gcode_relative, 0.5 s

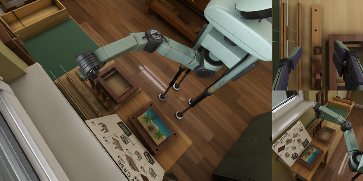R 787 -364 190, 1 -38 -93, -100 -2 0, 64. Base. Camera 878 69 894, -30 -27 -91, -76 64 7

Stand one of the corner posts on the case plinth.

G91 G1 X-1.0 Y-4.8 Z-51.5 A0.0 B0.0 C0.0 S36.2
